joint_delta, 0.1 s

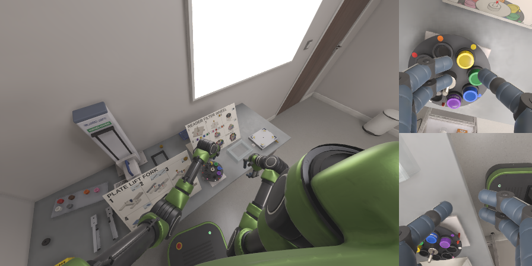R joints 52 -15 126 38 -85 133, 339 -412 916, 8 9 -99, -100 -4 -9, 30, tips 0 -24 146, 12 23 146, -12 23 146. L joints -47 27 73 12 -63 160, 483 -238 896, 0 3 -100, 42 -91 -3, 29, tips 0 23 146, 12 -23 147, -12 -22 147. Torso joints 677. Base. Camera 106 -27 1678, 61 -21 -77, -32 -95 0

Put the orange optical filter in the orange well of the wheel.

R500500500500500500501t500500500i500500500m500499500 L511504621509397519499t500500500i500501500m500500500 B500500500
